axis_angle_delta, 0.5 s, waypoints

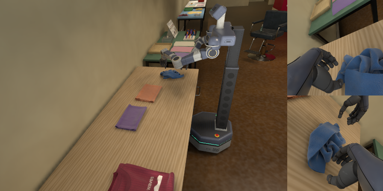R 351 -138 907, 0 0 -100, 100 -1 0, 38, tips 15 20 124, 21 73 125, 4 74 125, -12 74 121, -28 76 109. L 558 -97 942, -2 2 -100, -34 94 3, 39, tips 15 -21 124, 21 -74 125, 4 -76 125, -13 -74 122, -28 -76 109. Base. Camera 145 1799 1801, 30 -79 -54, -95 -30 -9

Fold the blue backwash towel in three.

right position: -0.1 0.0 0.0; thumb: 0.0 0.1 -0.1; index: 0.0 0.0 0.0; middle: 0.0 0.0 0.0; ring: 0.0 0.0 0.0; little: 0.0 0.0 0.0
left position: -0.7 -1.8 -4.5; rotation: 0.54 0.23 0.81 2.3; gripper: 3.8; thumb: 0.0 0.0 0.0; index: 0.0 0.1 0.0; middle: 0.0 0.3 0.0; ring: 0.0 0.0 0.0; little: 0.0 0.1 0.0
base: 0.0 0.0 0.0
